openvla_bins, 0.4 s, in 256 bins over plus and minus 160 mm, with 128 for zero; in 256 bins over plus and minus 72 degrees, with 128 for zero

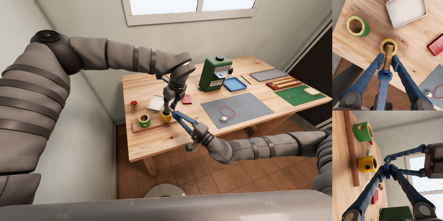R 54 24 561, -66 -55 50, -1 -66 -75, 10. L 20 -10 583, -13 56 82, 76 -48 45, 22. Camera 573, 0 -65 -76

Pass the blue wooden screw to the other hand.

128 128 128 128 128 128 0 128 126 126 128 128 128 87
